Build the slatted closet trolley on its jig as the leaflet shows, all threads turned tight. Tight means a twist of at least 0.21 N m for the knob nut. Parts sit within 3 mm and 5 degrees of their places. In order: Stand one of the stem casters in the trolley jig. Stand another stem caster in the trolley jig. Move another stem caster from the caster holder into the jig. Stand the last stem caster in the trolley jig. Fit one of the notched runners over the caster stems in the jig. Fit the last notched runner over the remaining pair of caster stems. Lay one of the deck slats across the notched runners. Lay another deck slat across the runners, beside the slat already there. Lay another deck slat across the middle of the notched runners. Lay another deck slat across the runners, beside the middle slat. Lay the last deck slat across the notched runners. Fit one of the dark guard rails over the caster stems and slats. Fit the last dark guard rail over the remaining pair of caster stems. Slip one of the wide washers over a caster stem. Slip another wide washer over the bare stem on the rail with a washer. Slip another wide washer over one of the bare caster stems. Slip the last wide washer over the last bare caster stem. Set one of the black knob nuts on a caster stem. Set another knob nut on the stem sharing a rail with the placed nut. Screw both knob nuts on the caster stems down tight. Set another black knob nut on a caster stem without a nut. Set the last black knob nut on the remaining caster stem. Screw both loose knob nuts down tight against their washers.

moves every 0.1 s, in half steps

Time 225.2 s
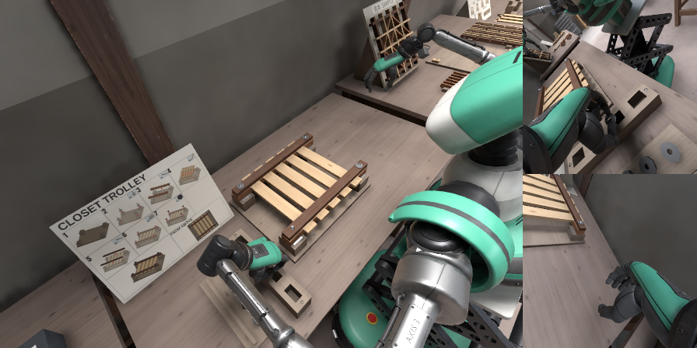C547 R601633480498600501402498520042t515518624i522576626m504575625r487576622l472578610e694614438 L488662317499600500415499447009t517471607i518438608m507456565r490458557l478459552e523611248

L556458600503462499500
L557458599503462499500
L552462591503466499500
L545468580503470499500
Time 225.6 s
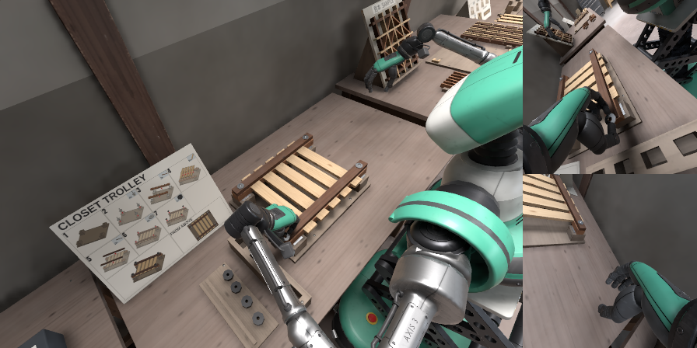C547 R601633480498600501402498520042t515518624i522576626m504575625r487576622l472578610e694614438 L498654335499600500429500429009t517471607i518438608m507456565r490458557l478459552e521611249

L534480563503476499500
L525492546503484499500
L513500525501490498500
hold
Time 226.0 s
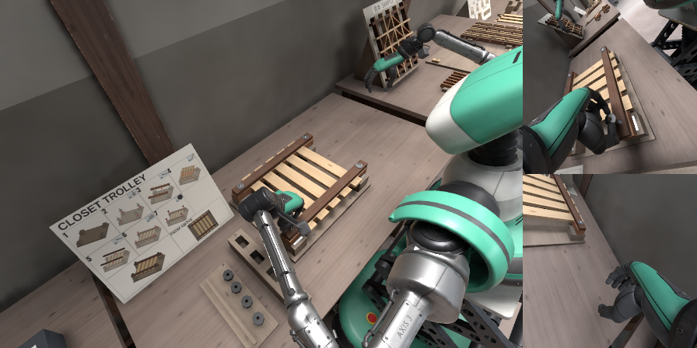C547 R601633480498600501402498520042t515518624i522576626m504575625r487576622l472578610e694614438 L504652345500600500440500420009t517471607i518438608m507456565r490458557l478459552e518612252

L500502500
hold
hold
hold
L500502500502500501500
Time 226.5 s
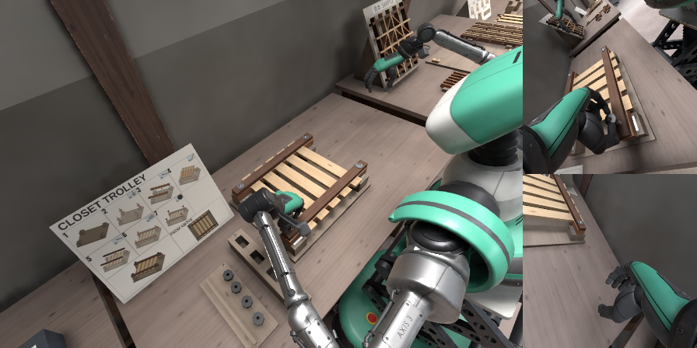C547 R601633480498600501402498520042t515518624i522576626m504575625r487576622l472578610e694614438 L504652345500600501440501420009t517471607i518438608m507456565r490458557l478459552e519612251

L501506498
L502510497502502501500
L502510497
L501510498
